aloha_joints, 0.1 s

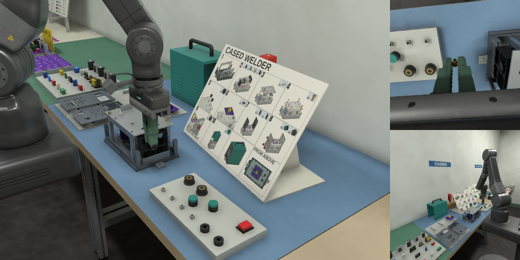R joints 32 32 116 -1 32 -31, 311 -233 929, 0 -1 -100, 0 100 -1, 8. Torso joints 511. Base. Camera -54 -946 1339, 51 74 -44, 82 -57 0
[0.551, 0.553, 2.025, -0.012, 0.561, -0.541, 0.07, 0.511, 0.000, 0.000, 0.000]

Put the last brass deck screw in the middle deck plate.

[0.414, 0.490, 2.103, -0.001, 0.548, -0.414, 0.00, 0.511, 0.000, 0.000, 0.000]
